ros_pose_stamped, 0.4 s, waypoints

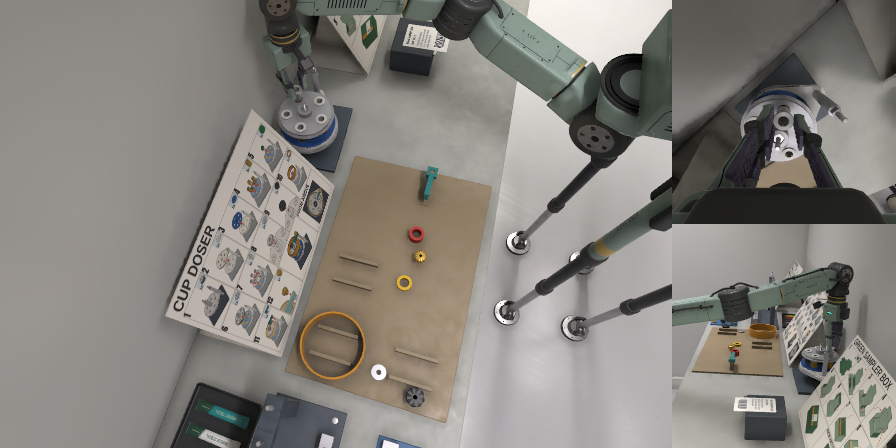R 877 23 163, 1 0 -100, -61 -79 -1, 25. Base. Camera 533 627 961, 17 -35 -92, -95 -30 -7
pose: {position: {x: 0.8774, y: 0.0228, z: 0.1629}, orientation: {x: -0.947, y: 0.322, z: -0.004, w: 0.003}}
gripper: {position: 0.0245}
base: {forward: 0.0000, left: 0.0000, turn_left: 0.000}

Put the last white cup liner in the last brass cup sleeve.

pose: {position: {x: 0.8774, y: 0.0231, z: 0.1534}, orientation: {x: -0.947, y: 0.322, z: -0.004, w: 0.004}}
gripper: {position: 0.0163}
base: {forward: 0.0000, left: -0.0002, turn_left: 0.000}
